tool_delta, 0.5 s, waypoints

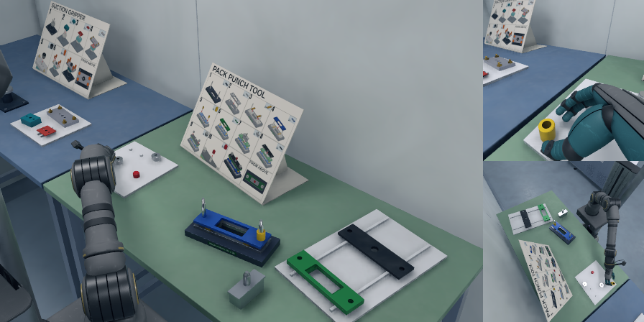R -468 973 1433, -62 71 33, 47 0 88, 38, tips 13 14 104, 20 64 106, 6 64 105. Base. Camera 1013, 0 56 83, 100 1 0

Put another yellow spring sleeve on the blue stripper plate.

R502504520499501500501t500501500 B500500500
